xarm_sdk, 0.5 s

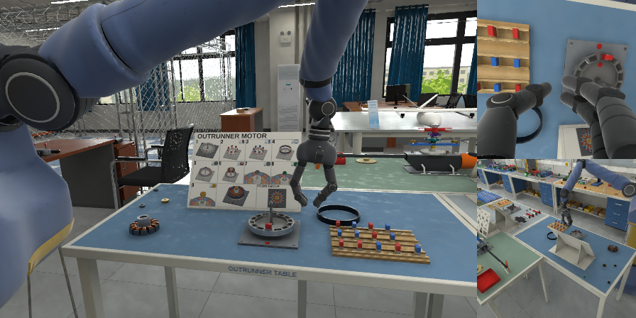R 396 -751 106, -5 12 -99, 16 98 11, 14, tips 0 -19 177, 15 18 178, -15 17 178. Base. Camera -493 -601 441, 97 6 -23, 5 -100 -4
arm.set_servo_cartesian([395.9, -750.9, 105.8, 173.8, -4.0, 171.4])
arm.set_gripper_position(78)
arm.move_thumb(0.0, -19.0, 176.7)
arm.move_index(15.2, 17.7, 177.9)
arm.move_middle(-15.2, 17.1, 178.0)
base.move(0.0, 0.0, 0.0)

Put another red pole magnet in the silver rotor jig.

arm.set_servo_cartesian([416.1, -841.3, 57.0, 172.6, -5.5, 134.9])
arm.set_gripper_position(79)
arm.move_thumb(0.0, -19.2, 176.6)
arm.move_index(15.2, 18.0, 177.6)
arm.move_middle(-15.2, 17.5, 178.1)
base.move(-0.1, 0.2, 0.0)
